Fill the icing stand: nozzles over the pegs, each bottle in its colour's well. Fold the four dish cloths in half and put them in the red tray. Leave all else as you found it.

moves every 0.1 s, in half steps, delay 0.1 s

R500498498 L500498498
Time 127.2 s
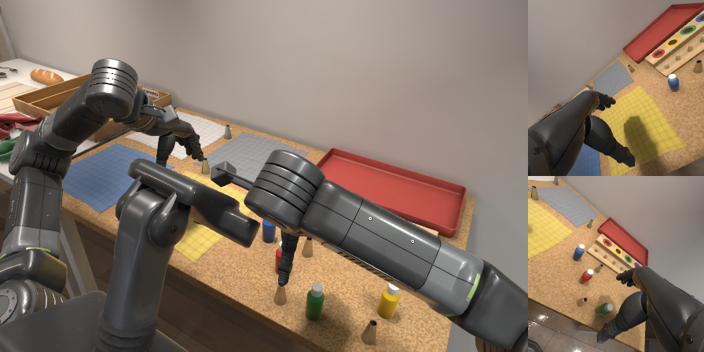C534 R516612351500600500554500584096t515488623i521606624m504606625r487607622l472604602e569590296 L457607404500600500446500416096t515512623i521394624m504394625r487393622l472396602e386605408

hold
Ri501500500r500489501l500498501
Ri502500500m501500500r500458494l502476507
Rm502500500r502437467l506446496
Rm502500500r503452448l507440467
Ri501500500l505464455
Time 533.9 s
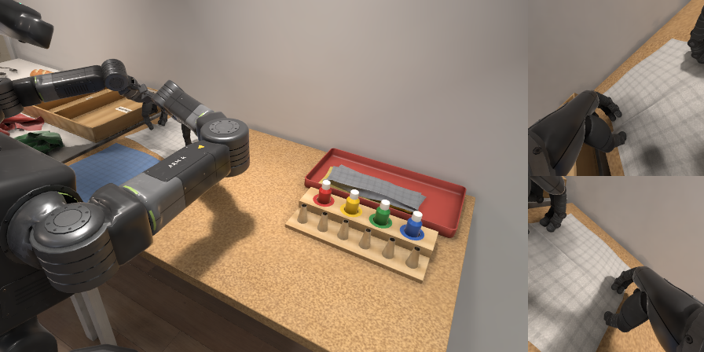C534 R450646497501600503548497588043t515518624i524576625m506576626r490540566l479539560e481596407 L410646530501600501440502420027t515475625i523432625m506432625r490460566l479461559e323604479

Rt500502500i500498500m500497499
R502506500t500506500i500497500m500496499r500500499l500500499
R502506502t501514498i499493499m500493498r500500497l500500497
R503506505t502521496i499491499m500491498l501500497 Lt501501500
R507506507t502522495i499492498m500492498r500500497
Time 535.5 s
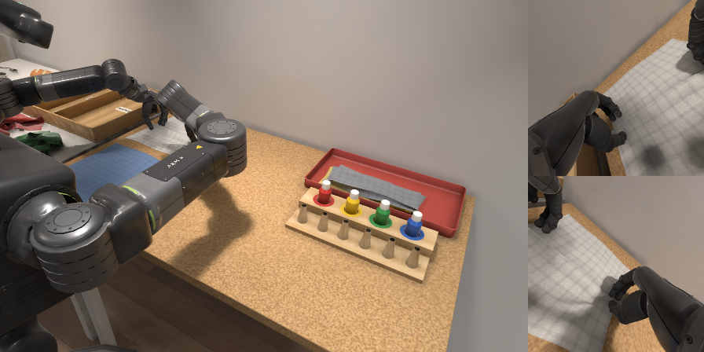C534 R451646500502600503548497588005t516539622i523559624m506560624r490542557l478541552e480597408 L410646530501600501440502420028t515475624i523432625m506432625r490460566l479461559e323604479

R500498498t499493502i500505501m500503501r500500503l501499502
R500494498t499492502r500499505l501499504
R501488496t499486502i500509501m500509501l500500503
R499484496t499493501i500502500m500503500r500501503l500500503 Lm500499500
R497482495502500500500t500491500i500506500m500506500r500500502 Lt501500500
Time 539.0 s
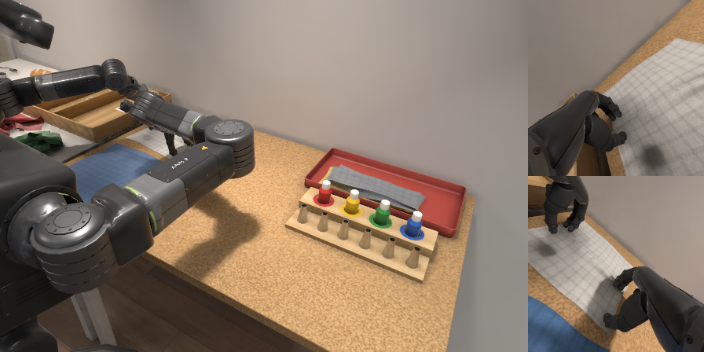C534 R440645487506599510548488587056t515514624i523585625m506585625r490540566l479539560e483596405 L410646530501600501440501420028t515475625i523432625m506431625r490460566l479461559e323604479

Rt503480499
Rt503480499
Rt501486499
Rt500499500i500497500m500497500r500500499l500500499
R495510493t499495500i501500500m500501500r500501500
R495504493t500497500i500499500m500499500
R499496496t500503500i500495500m500495500r500500499
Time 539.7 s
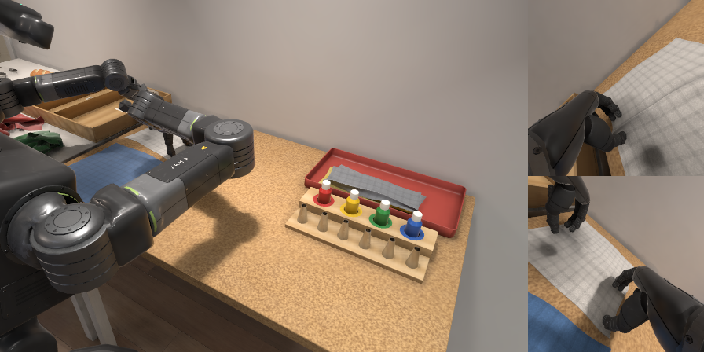C534 R439645487505599510548489587056t515512624i524583625m506584625r490540565l479539559e483596405 L410646530501600501440501420027t515474625i523432625m506431625r490460566l479461559e323604479

R500486498t501505500i500493500m500493500r500500497l501500497e498488500
R503476505500500500500t501509499i500492499m500492499e498482500
R510472512t501517498i499490499m500489498r500500497
R513476518498498502500t499498500i500500501m500500501r500500499
R518480523498498502500t499499501i500497501m500498501r500500504l500500503
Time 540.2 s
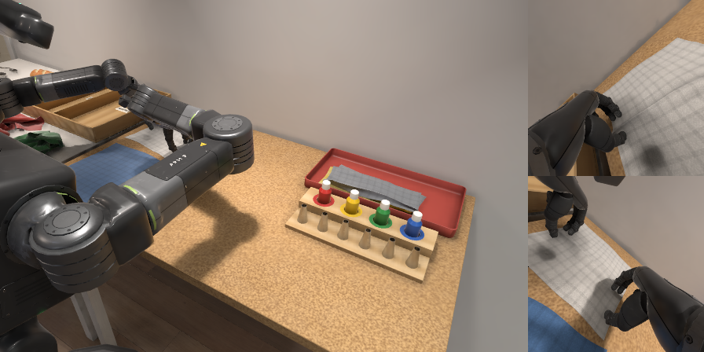C534 R440641488505599509548489587036t516523624i523574625m506574624r490540563l479539556e483593406 L410646530501600501440501420027t515474625i523432625m506431625r490460566l479461559e323604479

R518486525498500502500i501500500m500501501r500500504
R518492527498500502500t501509499i500495499m500495499r500500501l500501501
R518496527498498502500t500502500i500497500m500497500r500500501l500500501
R518498523498498502500t500504500i500497500m500498500r499500500
R517498521498500502500t500498500i500500501r500500501l500500501
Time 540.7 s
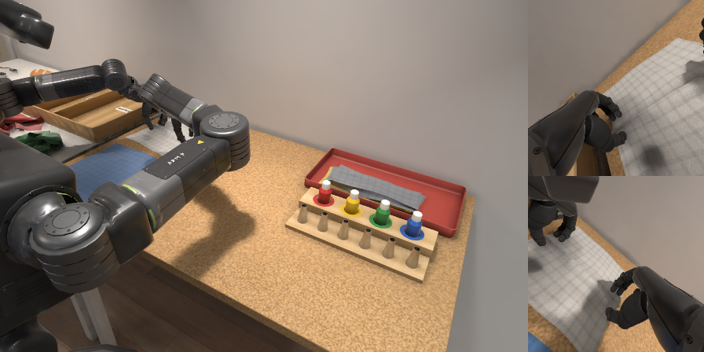C534 R444638495504600506547493588029t515526624i524570625m506571625r490540565l479539559e481593407 L410646530501600501440501420028t515475625i523432625m506431625r490460566l479461559e323604479

R513498516498500502500t500499500i500501500m500499500
R508500512i500500499 Lt501500500
R505502507i500499499m500499500
R503502505
hold
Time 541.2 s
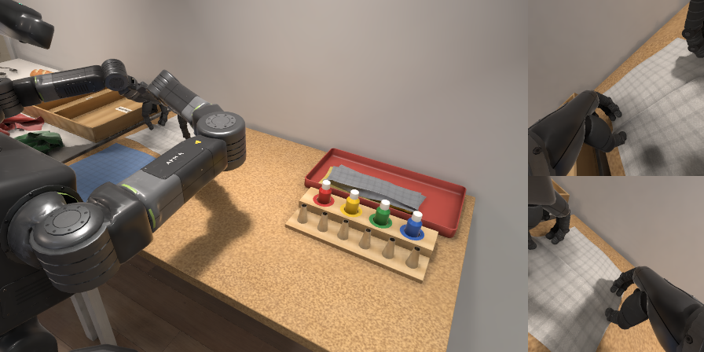C534 R447639499503600505546495588030t515524624i524569625m506570625r490540566l479539560e479594408 L410646530501600501440501420028t515475624i523432625m506431625r490460566l479461559e323604479

hold
hold
R496506497502498500500
R490512496502496498500
R490520496e498506502
R492520499e496506501
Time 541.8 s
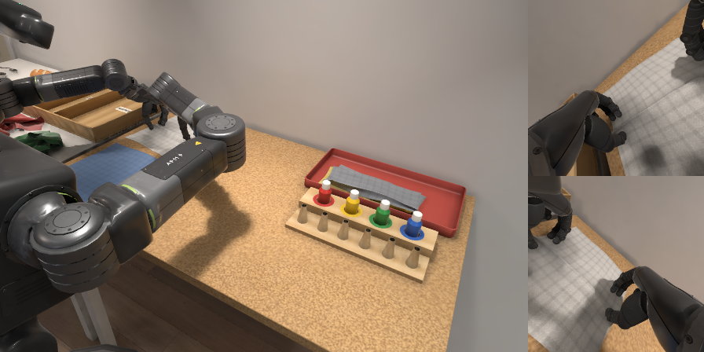C534 R447640499503600506545494589030t515524624i524569625m506570625r490540566l479539560e479595408 L410646530501600501440501420028t515475624i523432625m506431625r490460566l479461559e323604479

R494520499e496510501
R496518499e496512501
R500516498e498510502
R502512498
R502508498
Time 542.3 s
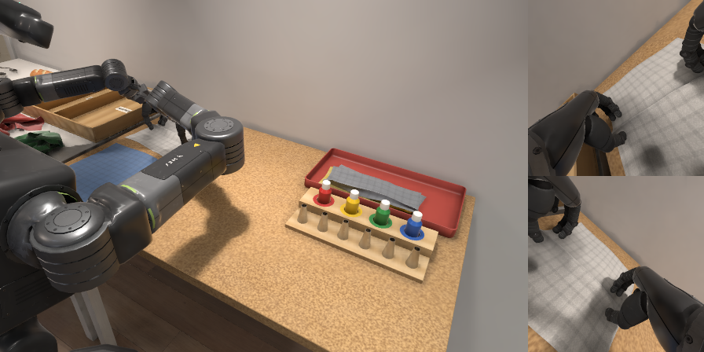C534 R445645500503600506545493589030t515524624i524569625m506570625r490540566l479539560e478596409 L410646530501600501440501420028t515475624i523432625m506431625r490460566l479461559e323604479

Lt500501500
R504508503
R505508505
R507508505
R507508505t500503500
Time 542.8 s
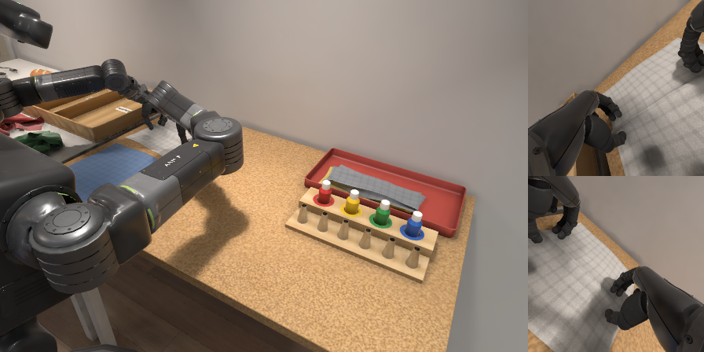C534 R445645500503600506545494589032t515522624i524569625m506570625r490540566l479539560e478597409 L410646530501600501440502420028t515474624i523432625m506431625r490460566l479461559e323604479

R509508508t500505500
R509510508t500507500i500500501 Lm500501500
R509510508t500509499
R509510506502500498500t500512499
Rt500514499
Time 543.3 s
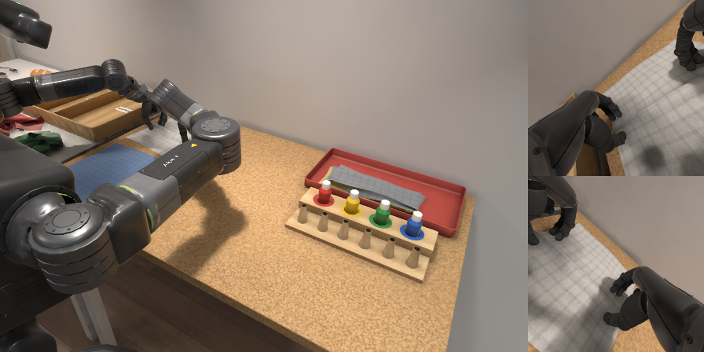C534 R446645502502600505545494589038t515516625i524569626m506570625r490540566l479539560e477597410 L410646530501600501440502420027t515474624i523432625m506432625r490460566l479461559e323604479

Rt501517498
Rt501519497
Rt501520497
Rt501519497 Lt501502501
Rt501517497
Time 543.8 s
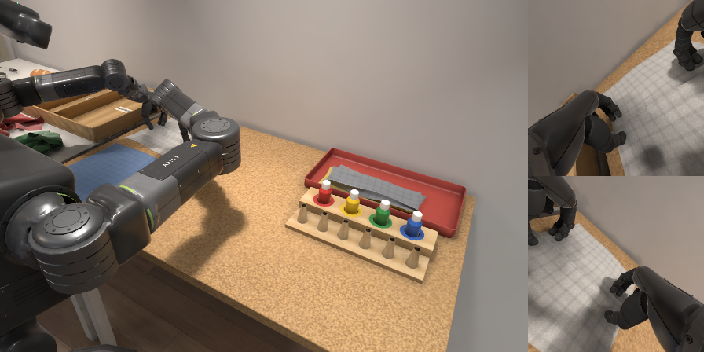C534 R446645502502600505544494589032t515522625i524569626m506570625r490540566l479539560e476597410 L410646530501600501440502420027t515475624i523432625m506432625r490460566l479461559e323604479

hold
hold
Rt501508497
Rt501506498
Rt501503499
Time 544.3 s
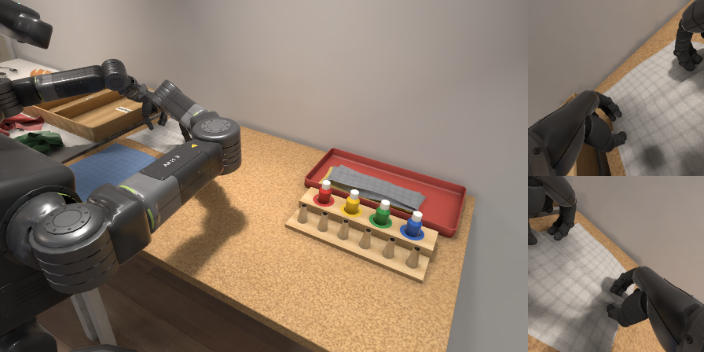C534 R447646502503600506545494589022t515532623i524569626m506570625r490540566l479539560e477597410 L410646530501600501440502420028t515475625i523432625m506432625r490460566l479461559e323604479

Rt500501500
Rt500500501
Rt500499500
R501506496498500502500t500498500
R501506494496500501500t500496501 Lt501501500
R499504494495500503500t500495501
R497504493493500503500t500493502 Lm500499500
R497504491t499491502i500500499
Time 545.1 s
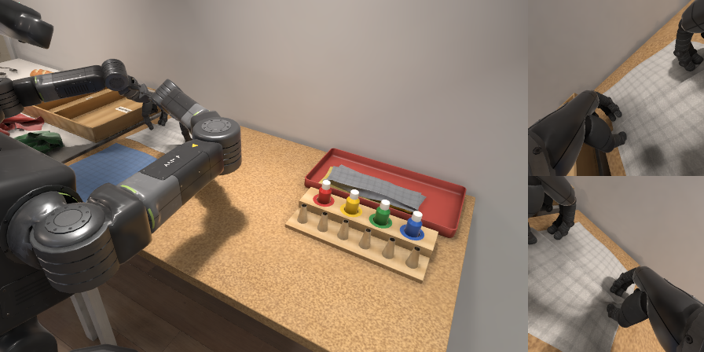C534 R447646502502600504545496589023t516532623i524570626m506570625r490540566l479539560e477597410 L410646530501600501440501420028t515475624i523432625m506432625r490460566l479461559e323604479

R497504493t499491502i500499499
Rt499491501
Rt499495502i500499500m500499500 Lt501499500i500502500m500501500
Rt500500501i500496500m500495500 Lt500496500i500505500m500505500
Rt500501501
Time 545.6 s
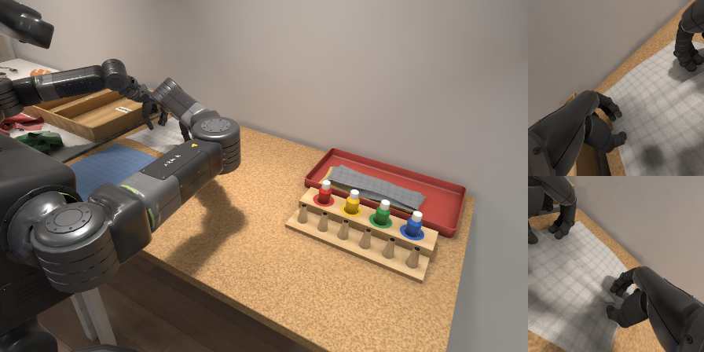C534 R446646502501600502545498589024t515530624i524569625m506569625r490540566l479539560e476597410 L410646530501600501440501420027t515475624i523433625m506432625r490460566l479461559e323604479

Rt500502500i500496500m500495500 Lt500495500i500505500m500505500
Rt500502500i500496500m500495500 Lt500495500i500505500m500505500
Ri500496500m500495500 Lt500494500i500505500m500505500
Rt500502500i500496500m500495500 Lt500499500i500506500m500505500
Rt500503501i500496501m500495500 Li500506500m500505500
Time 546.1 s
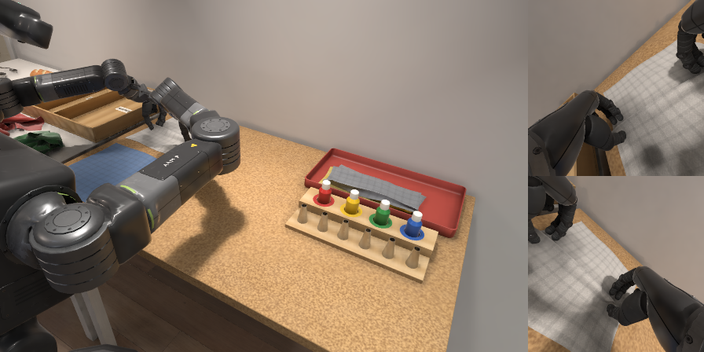C534 R446646501501600502545498589015t515532624i524562625m506561625r490540566l479539560e476597410 L410645530501600501440501420017t515473625i523441626m506441625r490460566l479461559e323604479

Ri500496500m500494499 Li500506500m500505500
Rt500505500i500494500m500494500 Li500506500m500505500
Rt500507500i500494500m500495500 Li500506499m500505500
Rt500504499i500494500m500495500 Li500506499m500505500
Rt500502499i500494499m500494499 Lm500505500
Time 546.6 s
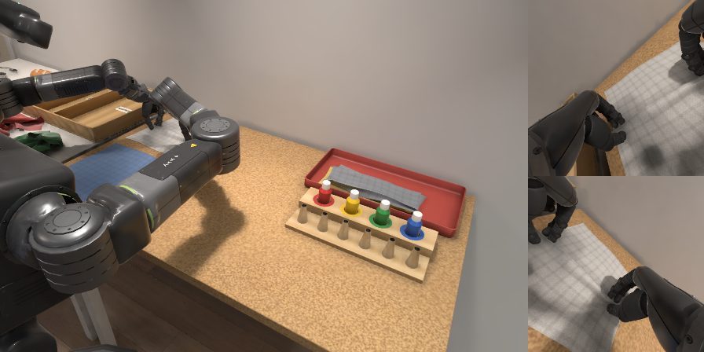C534 R446645501501600502545498590005t514534626i524555626m507554626r490540566l479539560e476597410 L410646530501600501440501420009t515473625i524451625m506448626r490460566l479461559e323604479

Ri500493499m500494500 Lt501492499m500502499
Rt501507498i499497499m500498499 Lt502479495i498506498m499507496r500499498l500500498
Rt502520494i497494497m499494496r500500498l500500498 Lt503467488i496510495m498512492r500500497l501500497
Rt503531488i496489495m498489492r500500497 Lt504465486i495512494m499512493r500500497
Rt505535484i496486493m498486491l501500497 Lm498511494r500500497l501499497
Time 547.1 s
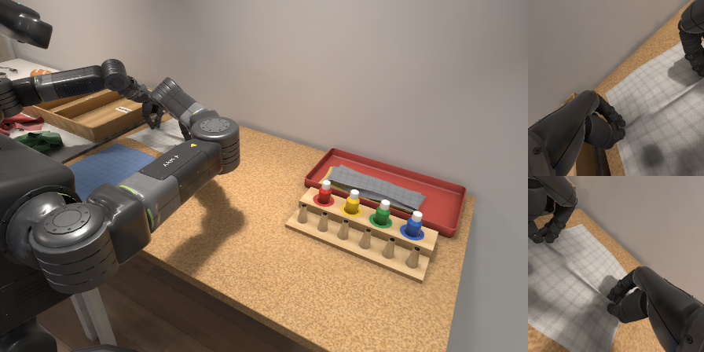C534 R446646501501600502544498590001t514534625i523550625m506550625r490540565l479539559e476597410 L410646530501600501440501420000t515468624i524455624m506455623r490460563l479461557e323604479

Rr500500497 Lr500500497
Rr500500497l501501497 Lt504467486m498512493r500500497l500500498
Rr500500497 Lt504466486r500500497l500500498
Rr500500497l500500498 Ll500500498
Rr500500497l500500498 Lr500499498l500499498
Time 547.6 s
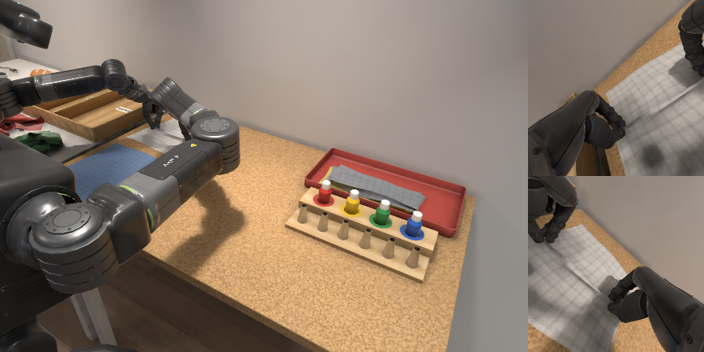C534 R446646501501600502544498590000t514536625i522550625m506550625r491540561l479540555e476597410 L410646530501600501440502420000t515468625i524455624m506456624r490460559l479460554e323604479

Rl500500498
R504504499t504530487i498487494m499487493r499501498l500501498 Lt503469488i495511495m498510494r500499499l500499499
R504502499t504527489i498488495m499489494 L500502500t503472490i496509496m498509495r499499499l500499499
R504500499t503525490i497490495l500501499 L500498500t503474490i496508496m498508495
R504496499t503524491i496491496m500490495r500501499l500501499 L500494498t502475491r500499499
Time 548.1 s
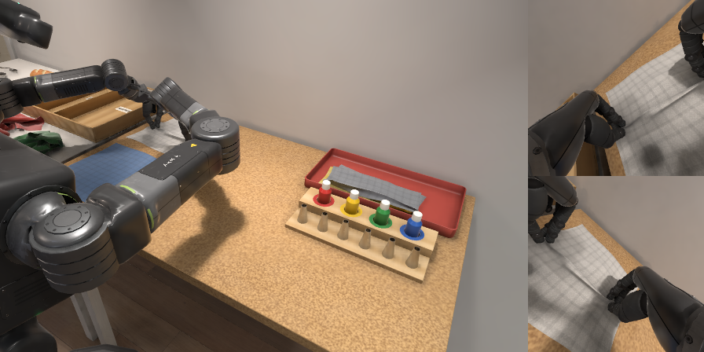C534 R446646502501600502544498590000t514536625i524550625m506550625r490541557l479541552e476597410 L410646530501600501440501420000t515468625i524455624m507455624r490459557l478459551e323604479

R505492497t503523491m499491495 L500490498t502476492m498507496r500499499
R503486496t503522492r500501499 L500484498t502477492i498509496r500498499
R501482494i498491496r500502499 L498480498t502478492
R501480496t503521493 L498480498
R503480496t503520493 L498482498t501479493i495507497m498507496
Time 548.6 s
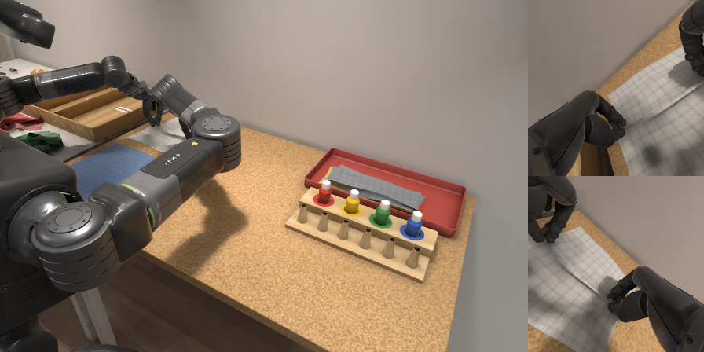C534 R446643502501600502545498589000t514536625i523551625m506551625r490543556l478542551e476596410 L410643530501600501440502420000t516467625i525454624m507455625r490457556l478458551e323603479

R500482498m500491496 L500482498
R501482496 L500482498
R501484496 L500484498
R503486496 L500486498
L500490498
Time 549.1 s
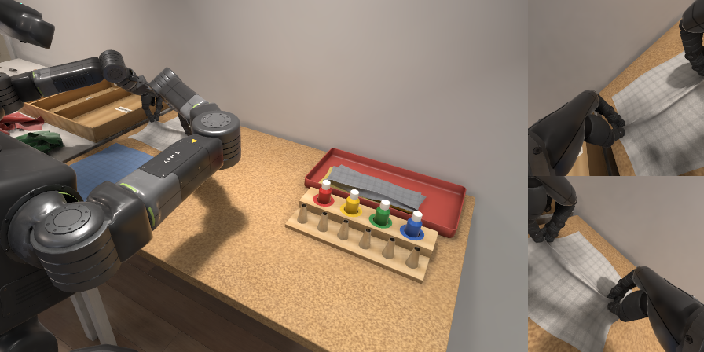C534 R446639502501600502545498589000t515537625i523551625m507551626r490543556l478542551e476594410 L410639530501600501440502420000t515467625i523453625m507455625r490457556l478458551e323602479

R502494498 L500494498
hold
R501496496 Lt502480493
hold
hold
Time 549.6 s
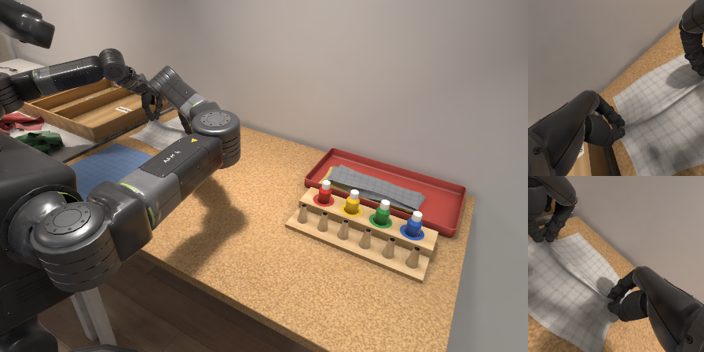C534 R446638502501600502545498589000t515537625i523551625m507551626r490543556l478542551e476593410 L410638530501600501440502420000t515467625i523453625m507455625r490457556l478458551e323601479

R502492498 L501490496
R502484498 L498484498
R502478498502500500500e498486500 L500476498502502498500
R502476498502500498500 L498476498
R502472498504500499500 L501472496505502497500e496486499
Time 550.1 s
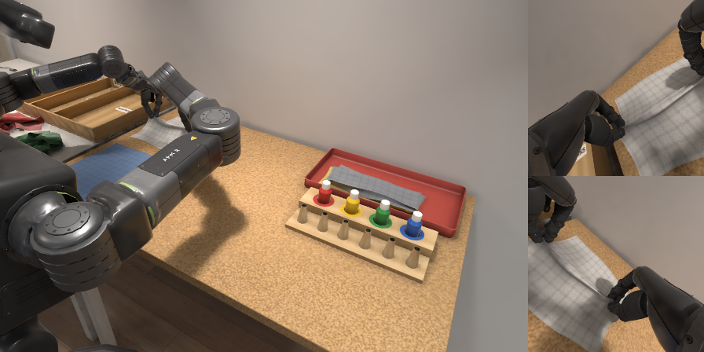C534 R446635502501600502545497589000t515537625i523551625m507551626r490543556l478542551e476592410 L410635530501600502440502420000t515467625i523453625m507455625r490457556l478458551e323601479

R502470498504498499500 L500470498
R504466499504498499500i498491497 L498466498505502497500
R502464498505498497500 L499464496505502497500
R502462500505500497500i498490496 L499460496505502497500
R502458500507500497500 L500458498505502497500
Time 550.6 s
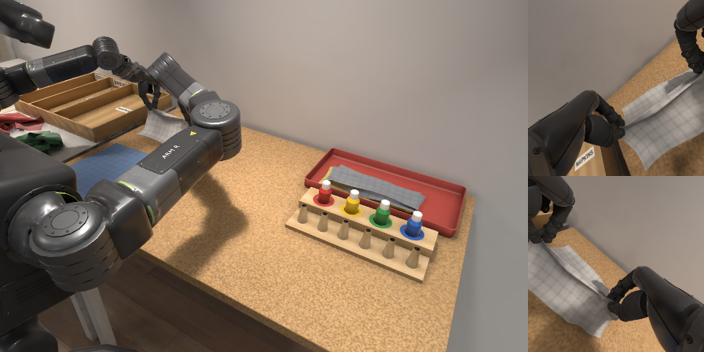C534 R447627502503600506544493590000t515537625i523552626m507551626r490543556l478542551e476588409 L410627530504600505439507421000t515467625i523453625m507455625r490457556l478458551e321598479

R502458500506498499500 L500456498505502497500
R504458499506498499500 L500456498505504497500
R504458499505498497500 L499458496505504497500
R502458498505498497500 L499460496505502497500
R502462500505500497500e494478497 L498462498505502497500
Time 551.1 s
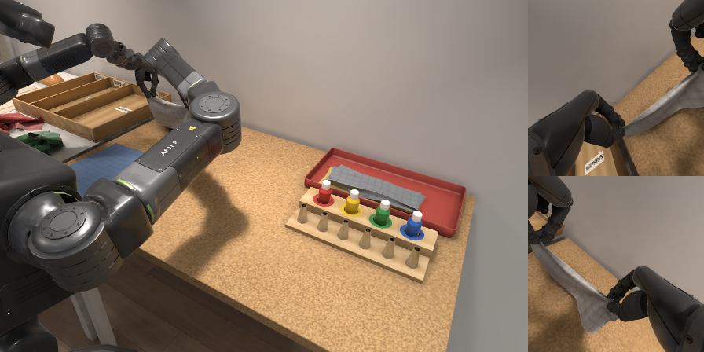C534 R448617503505599511542488590000t515537625i524551626m507551626r490543556l478542551e477584408 L410617530508599509437512423000t515467625i523453625m507455625r490457556l478458551e321595478

R502466498507500497500 L500464498505502497500
R502468498 L500468498505502497500
R504470499504498499500 L501470496
R502472498 L501474496502502498500
R502476498504500499500 L501476496502502498500e498488498
